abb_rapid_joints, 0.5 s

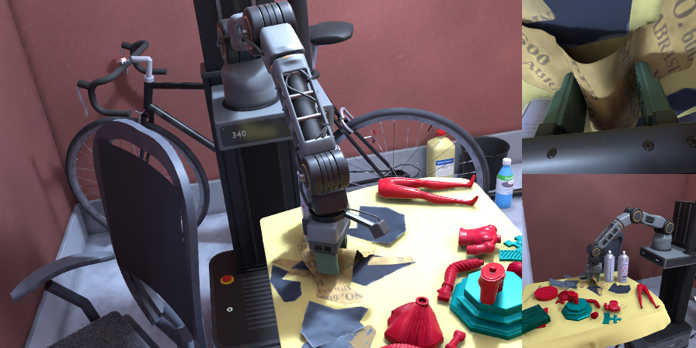R joints -8 67 64 1 49 -53, 633 85 821, 0 1 -100, 87 -49 -1, 49. Torso joints 547. Camera 1487 -65 1486, -88 4 -47, 11 99 -13
MoveAbsJ [-8.2,66.6,64.4,0.9,49.1,-53.1], vmax, fine, tool0;
g_MoveTo 49.0;
Set_torso [546.5];

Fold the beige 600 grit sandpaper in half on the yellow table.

MoveAbsJ [-9.4,58.8,70.4,0.2,50.6,-51.4], vmax, fine, tool0;
g_MoveTo 27.6;
